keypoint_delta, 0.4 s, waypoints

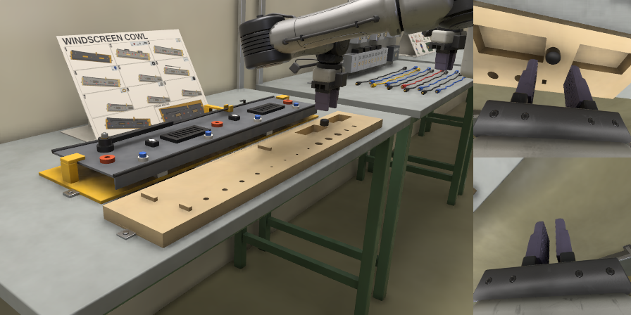R 635 190 1365, 0 100 0, 89 0 45, 13. L 257 283 1222, 0 100 0, 62 0 78, 40. Base. Camera 344, 1 34 94, 100 -2 0

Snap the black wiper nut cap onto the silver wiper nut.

R500500500 L500545501500500500500500500
